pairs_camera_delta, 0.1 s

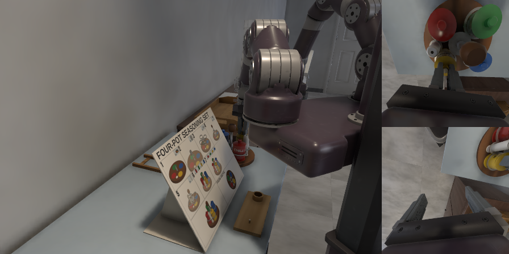R 438 -75 1235, -1 93 37, -100 -2 1, 94. L 231 20 1242, -1 93 36, -85 -20 49, 15. Base. Camera 582, 1 -93 -37

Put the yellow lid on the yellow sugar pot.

R: position x=+0 y=+0 z=+0 rotation rx=+0.1 ry=+0.0 rz=-0.1 grip=+1 | L: position x=+0 y=+4 z=+1 rotation rx=+0.1 ry=+0.0 rz=+0.0 grip=-4 | base forward=+0 left=+0 turn_left=+0.0
